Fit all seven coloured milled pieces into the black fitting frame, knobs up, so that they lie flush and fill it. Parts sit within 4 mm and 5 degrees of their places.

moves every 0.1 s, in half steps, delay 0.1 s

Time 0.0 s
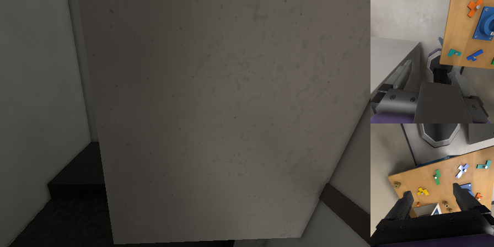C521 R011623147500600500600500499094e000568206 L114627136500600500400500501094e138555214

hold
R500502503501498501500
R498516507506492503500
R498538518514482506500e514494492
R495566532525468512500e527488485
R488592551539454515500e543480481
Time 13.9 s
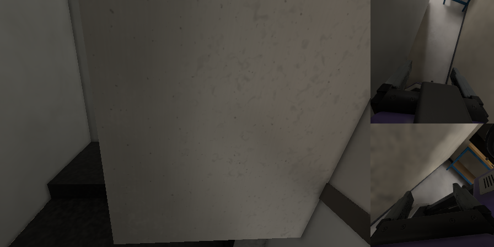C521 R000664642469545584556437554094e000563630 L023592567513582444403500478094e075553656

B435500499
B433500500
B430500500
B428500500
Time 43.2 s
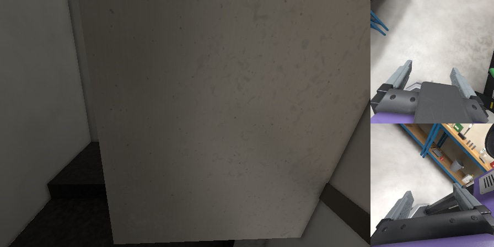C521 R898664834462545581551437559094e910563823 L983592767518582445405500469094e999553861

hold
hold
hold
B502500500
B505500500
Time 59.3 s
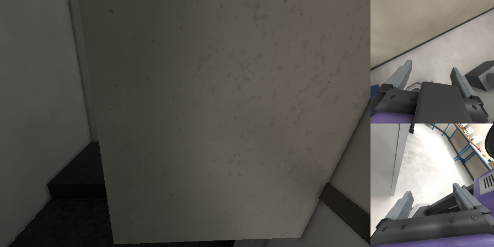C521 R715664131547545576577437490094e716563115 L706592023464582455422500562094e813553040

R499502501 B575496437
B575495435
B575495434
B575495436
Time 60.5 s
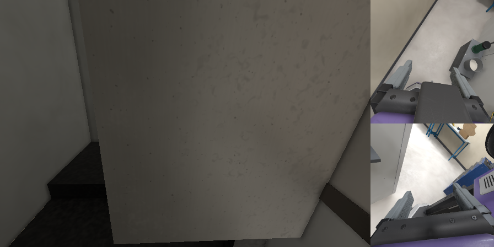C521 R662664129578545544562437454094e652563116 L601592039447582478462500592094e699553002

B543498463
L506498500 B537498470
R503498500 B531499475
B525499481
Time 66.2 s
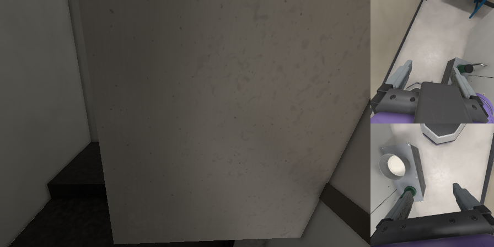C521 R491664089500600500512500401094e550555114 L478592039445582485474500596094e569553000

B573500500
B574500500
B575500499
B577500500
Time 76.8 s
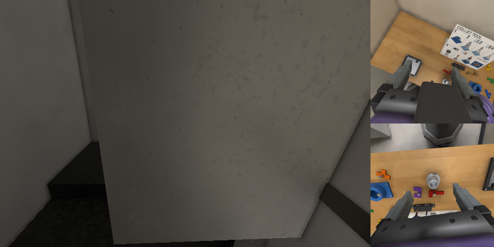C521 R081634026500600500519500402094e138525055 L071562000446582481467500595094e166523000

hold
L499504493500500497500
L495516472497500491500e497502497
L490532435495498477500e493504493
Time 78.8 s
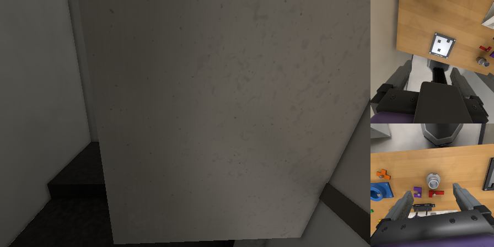C521 R081634026500600500519500402094e138525055 L076584000500600500481500598094e160527000

R500500494499498499500
R497502486497492497500e484508515
R493504470493484493500e467516529
R488504456489476491500e450528546
R477502444483470491500e437542561
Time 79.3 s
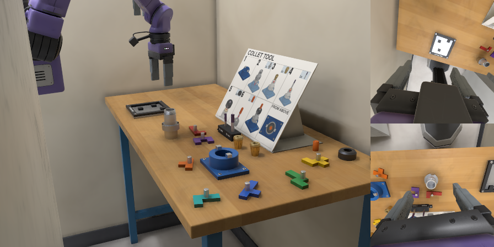C519 R480569563497600502449497586094e438461514 L455519666500600500545500411094e377461636

R517498566519468515500e593558445
R536492567523468513500e604576432
R562484555528472510500e609596419
R597482532530480504500e606614406
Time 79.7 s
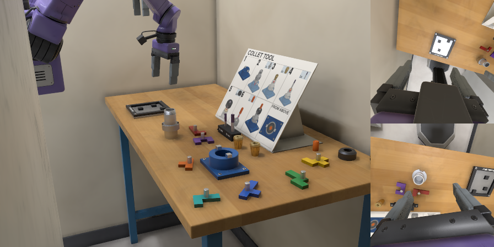C519 R484568573488599511436484575094e453472505 L455519667500600500545500411094e377461636

R631484495530492500500e595632394
R667494447527508495500e577642386
R694512387521524493500e555650378
R705534319511538492500e529650373
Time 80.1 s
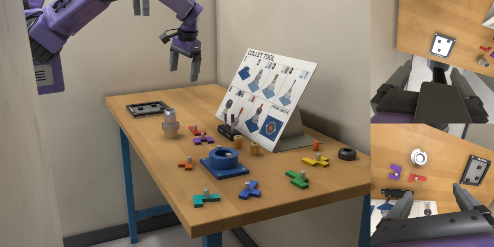C519 R506566570488596525435474571094e467492489 L455519667500600500545500411094e377461636

R699556254500550491500e503644371
R674574195489558492500e478632371
R637584154479564495500e460614379
R590586131472566499500e444596387
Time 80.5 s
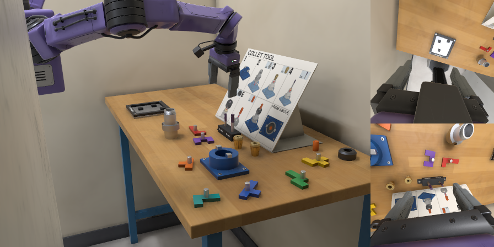C519 R538578523500597524459478589094e467513470 L455519666500600500545500411094e377461636

R542578135467564502500e440574401
R501564159466558505500e438552415
R473548205468550508500e442536429
R464532268472538508500e452524449 L498500501
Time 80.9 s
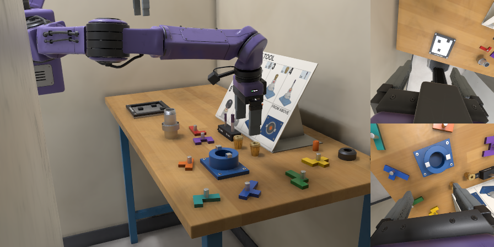C519 R541587477502600509486491599094e458523455 L455519666500600500545500411094e377461636

R466518339480528506500
R478508408
hold
hold
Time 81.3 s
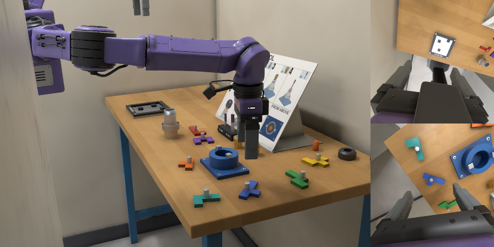C519 R537589456500600501498499600094e453525451 L455519666500600500545500411094e377461636

hold
hold
hold
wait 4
R501506502500500500460
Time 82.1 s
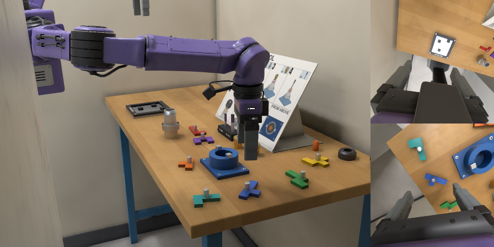C519 R537589456500600500498500600094e453525451 L455519666500600500545500411094e377461636

R502514504500500500460
R502538504498500501460
R501562506500500500473
R501582506500498500500
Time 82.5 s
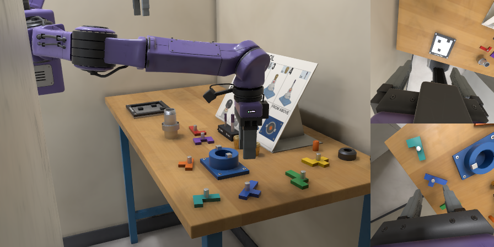C519 R537594456500600500498500600032e454526452 L455519666500600500545500411094e377461636

R503586505
R502570504
R501548502
R499526503
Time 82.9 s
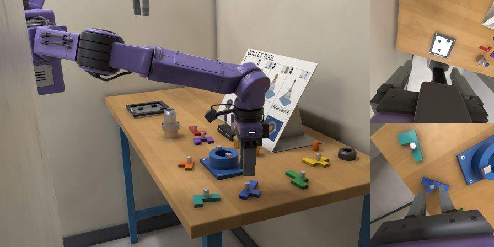C519 R537605457500600500497500600032e457528454 L455519666500600500545500411094e377461636

hold
hold
R500500500
hold
hold
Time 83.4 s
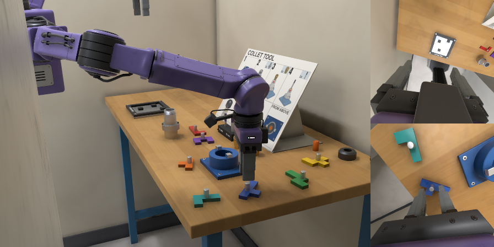C519 R537607457500600500497500600032e457528454 L455519666500600500545500411094e377461636

hold
hold
hold
R499500498
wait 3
R500510500
R500522500
R500536500
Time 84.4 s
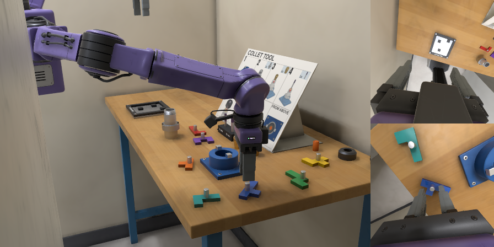C519 R537608457500600500497500600032e457529455 L455519666500600500545500411094e377461636

R499542498500500500492
R500538500
R499528498
hold
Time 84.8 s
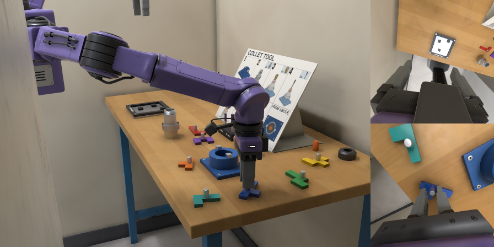C519 R537614456500600500497500600024e458530456 L455519666500600500545500411094e377461636

hold
hold
hold
R499500503500500500476
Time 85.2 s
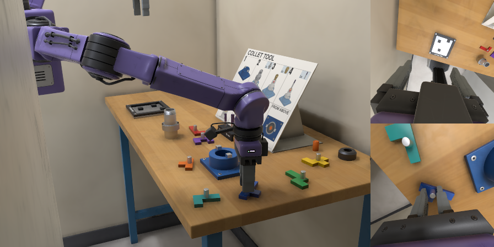C519 R537615456500600500497500600024e458530456 L455519666500600500545500411094e377461636

hold
hold
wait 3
R500490500
R500478500
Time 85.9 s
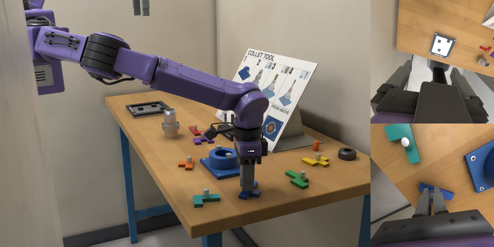C519 R537615457500600500497500600012e458530456 L455519666500600500545500411094e377461636

R500452500
R497424504
R488402520498498501500
R478390544498494501500
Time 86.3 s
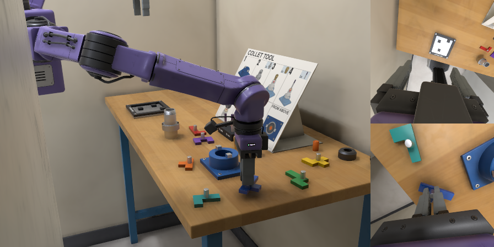C519 R537608457500600500497500600012e456528453 L455519666500600500545500411094e377461636

R462386577498490501500
R448388605500486500500
R435406628500482500500
R430430640501480502500
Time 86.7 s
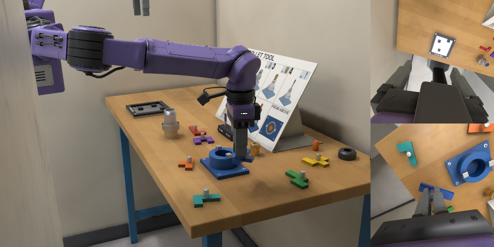C519 R531591468501600500492500600012e450525448 L455519666500600500545500411094e377461636

R428458645501480502500
R427478648501480502500
R427492648501480502500
R426498649501480502500e520500516 Le500498500
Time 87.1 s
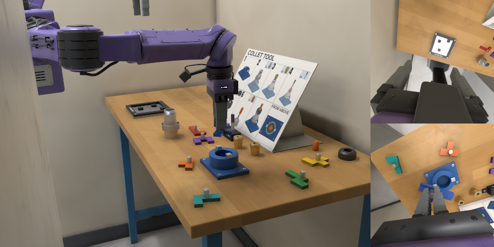C519 R521584490501600500482500598012e449524447 L455519666500600500545500411094e377461636

R426500649501478502500
R424502650501478502500
R424502650500478500500
R426500649500480500500
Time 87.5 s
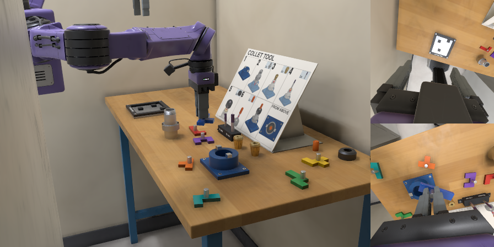C519 R508584515500600500469500595012e454523451 L455519666500600500545500411094e377461636

R426500649501480502500e555490557
R426500649501480502500e562494569
R425500647501480502500e562494578
R426500646502480499500
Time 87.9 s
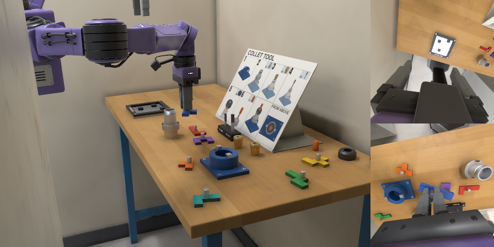C519 R498584535500600499461501592012e463522461 L455519666500600500545500411094e377461636

R426500646502480499500
R427500648503480501500
R426500649501480502500e553484619
R426498649501480502500e546488627
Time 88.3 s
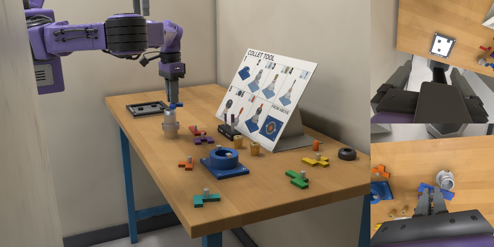C519 R486584557500600499451501587012e472519478 L455519666500600500545500411094e377461636

R426498649502480499500e537492637
R427498648502480499500e527494640
R427500648502480499500e517496645
R426500646503480501500e506502647
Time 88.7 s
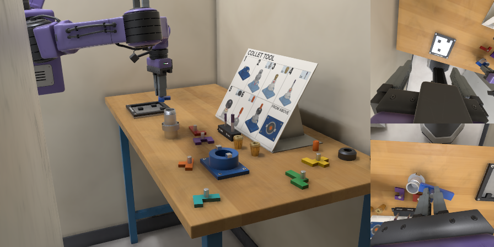C519 R475584580500600499442501582012e477518500 L455519666500600500545500411094e377461636

R426500649503478501500e494502646
R426500649503480501500e482506653
R426502649502480499500e470508650
R425508647502480499500e458516650
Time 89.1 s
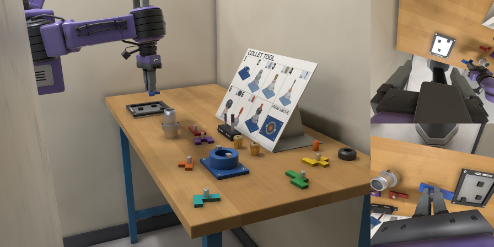C519 R464584602500600499434500575012e475518523 L455519666500600500545500411094e377461636

R427530644502480499500e447528642
R431554637503480501500e438544638
R442580615503484501500e437562616
R455596590503488501500e443568588
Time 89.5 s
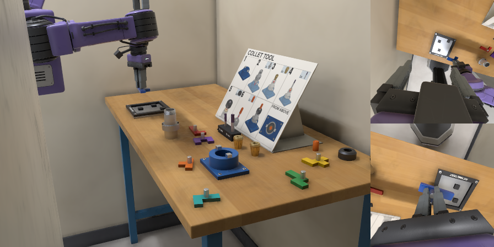C519 R453589623500600499426501568012e466524544 L455519666500600500545500411094e377461636

R474604557e456568558
R487600530e470560532
R495580512502498499500
R499554503
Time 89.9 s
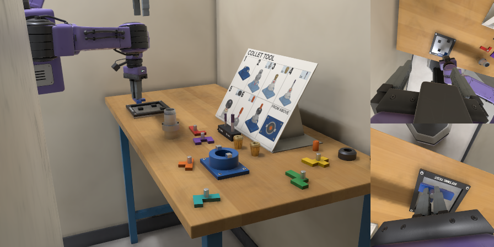C519 R448604633500600499424500565012e459533552 L455519666500600500545500411094e377461636

R502530499
hold
hold
hold
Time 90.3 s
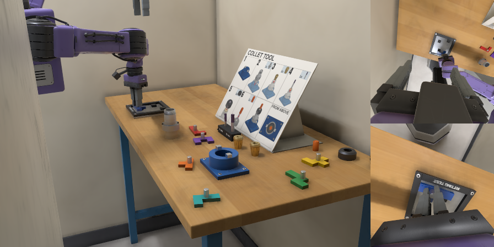C519 R448609633500600500423500564012e459535552 L455519666500600500545500411094e377461636

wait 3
R500502500
R499504498
R497508499
R497510499
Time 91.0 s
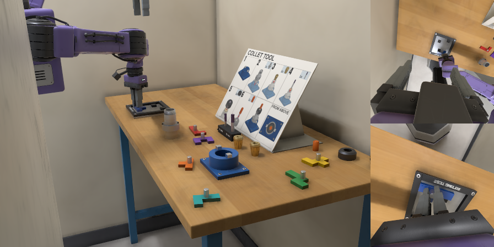C519 R448610633500600500423500564012e459535552 L455519666500600500545500411094e377461636

R499512498
R500514500
R500514500
R500512500
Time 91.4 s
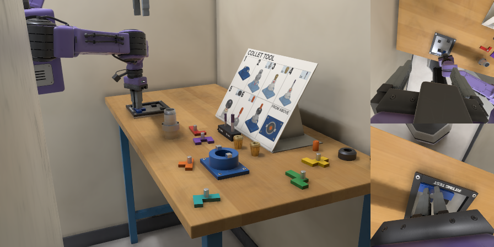C519 R448611633500600500423500564012e458536552 L455519666500600500545500411094e377461636

R500510500
hold
hold
hold
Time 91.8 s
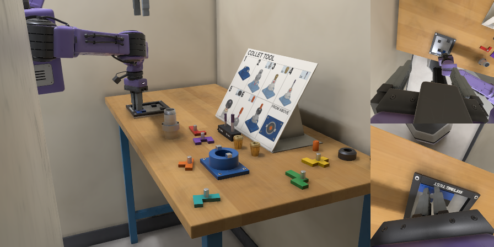C519 R448613633500600500423500564012e458537552 L455519666500600500545500411094e377461636

R499502498500500500510
R499502498500500500507
hold
hold
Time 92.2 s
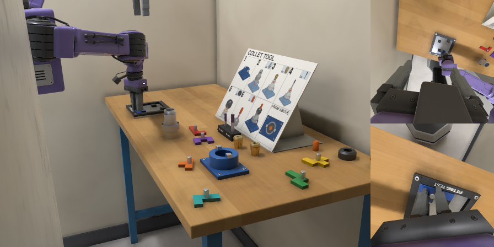C519 R448613633500600500423500564019e458537552 L455519666500600500545500411094e377461636

R500496500
R500486500
R500472500
R501450493e515478485
R500436479500498500500
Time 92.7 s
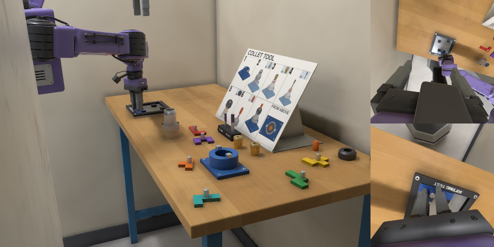C519 R448611633500600500423500564019e459535552 L455519666500600500545500411094e377461636

R501442443500496500500
R501460404500494500513e559468416
R506480363500492500500e571472382
R511492335498490501500e570480356 Le500502500
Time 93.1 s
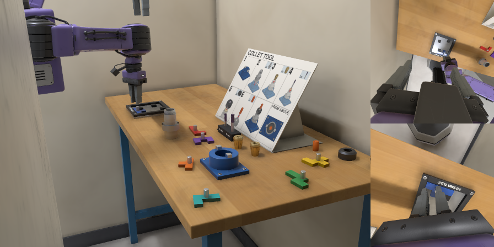C519 R448603624500600501422500563032e467530541 L455519667500600500545500411094e377461636

R517498321498488501500e561480343
R521498316498488501500e547488329
R526500316498488501500e531492325
R531500317498488501500e513496318
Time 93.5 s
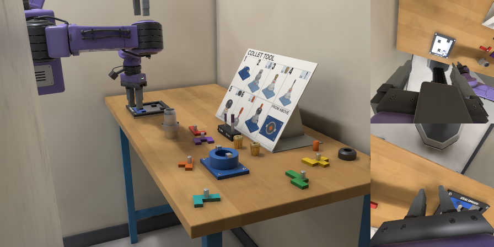C519 R451602598500600501419500558032e476528516 L455519666500600500545500411094e377461636

R539500320496486502500e496492316
R546500323497486499500e477496317
R554502326496488500500e459496318
R560502329497488499500e438502317
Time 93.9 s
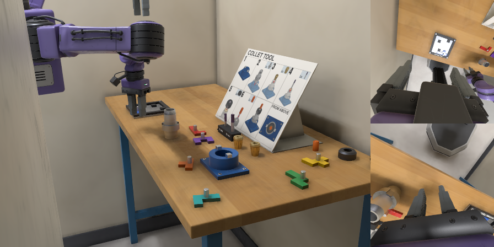C519 R458602571500600501415500552032e475527487 L455519666500600500545500411094e377461636

R567502332498488501500e421502327
R572502334498488501500e406502337
R579502335496488502500e397502355
R587502337496488500500
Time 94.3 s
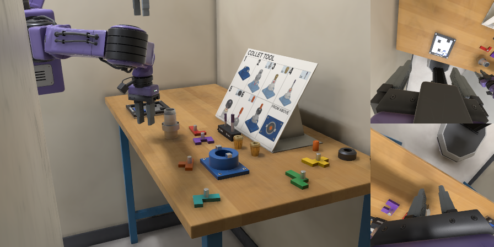C519 R468602546500600501412499547032e462527461 L455519666500600500545500411094e377461636

R594502341497488499500
R600502344498486501500
R606502347498486501500
R611502352498488501500
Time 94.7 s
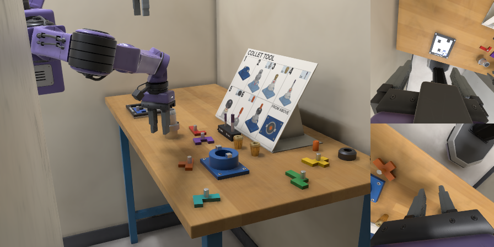C519 R483602522500600501409500541032e448527447 L455519666500600500545500411094e377461636

R603512370497490499500
R586524395499492498500
R560530429
R535530459
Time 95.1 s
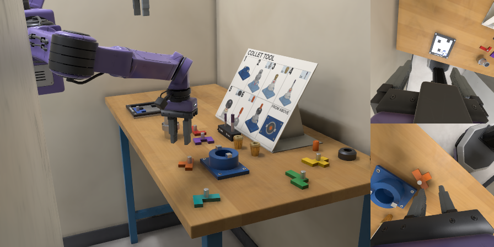C519 R499604504500600501407499536032e444527444 L455519666500600500545500411094e377461636

hold
hold
hold
hold
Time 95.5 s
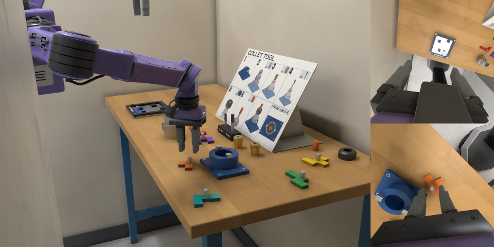C519 R502607500500600500406500535032e444527444 L455519666500600500545500411094e377461636

hold
R500512500
R499524498
R499536498
R500542500500498500492
